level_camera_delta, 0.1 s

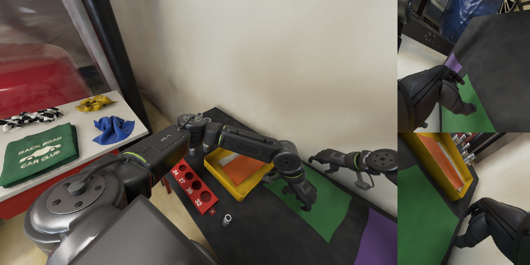R 504 489 305, 23 96 18, -60 0 80, 32, tips 12 8 104, 13 70 105, 5 36 62, -8 34 56, -18 32 50. L 329 490 170, 17 98 12, -61 1 80, 33, tips 12 -8 105, 13 -71 106, 6 -37 62, -8 -34 56, -18 -33 50. Base. Head 36 44. Camera 600, 0 69 72, 100 0 0

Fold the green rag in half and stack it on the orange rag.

R539494504502502497504t500498500i500502500m500500500r500500500l500500500 L535494506502501497504t500502500i500497500m500500499l500500499 B500500500
